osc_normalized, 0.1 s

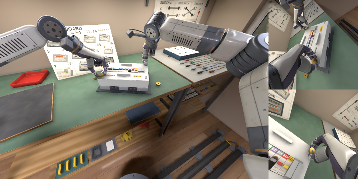R 660 -92 96, 0 0 -100, 100 -5 0, 18, tips 16 30 124, 24 63 125, 6 63 125, -10 41 61, -21 40 55. L 534 155 96, -1 1 -100, -55 83 1, 19, tips 14 -30 124, 24 -63 125, 6 -64 125, -10 -40 63, -21 -40 56. Base. Head -2 41. Camera 134 -3 336, 75 -3 -66, -4 -100 0

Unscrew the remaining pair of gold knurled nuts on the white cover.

[0.000, 0.000, 0.000, -0.005, -0.001, 0.301, 0.94, 0.000, 0.000, 0.000, 0.000, 0.000, 0.000, 0.000, 0.000, 0.000, 0.000, 0.000, 0.000, 0.000, 0.000, 0.000, -0.001, 0.002, 0.002, -0.004, 0.001, 0.291, 0.93, 0.002, -0.008, -0.003, -0.002, 0.007, -0.002, 0.000, 0.006, -0.002, 0.000, 0.000, -0.010, 0.000, 0.000, 0.000, 0.000, 0.000, 0.000, 0.000, 0.000]
